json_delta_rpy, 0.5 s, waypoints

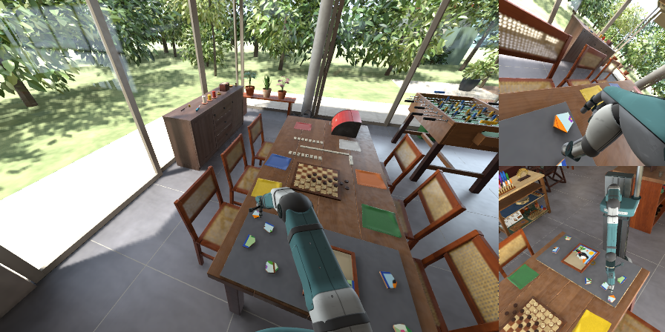R 738 205 870, 1 1 -100, 97 26 2, 44, tips 15 6 124, 15 87 126, 6 44 74. Base. Camera 27 183 1744, 79 9 -61, 11 -99 0

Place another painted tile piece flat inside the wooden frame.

{"arm": {"position": {"x": 2.8, "y": 5.5, "z": 0.6}, "rotation": {"roll": -0.1, "pitch": -0.5, "yaw": 0.2}, "thumb": {"thumb_x": 0.0, "thumb_y": 0.1, "thumb_z": 0.0}, "index": {"index_x": 0.0, "index_y": -0.2, "index_z": 0.0}, "middle": {"middle_x": 0.0, "middle_y": 0.0, "middle_z": -0.6}}, "base": {"forward": 0.2, "left": 0.0, "turn_left": 0.0}}
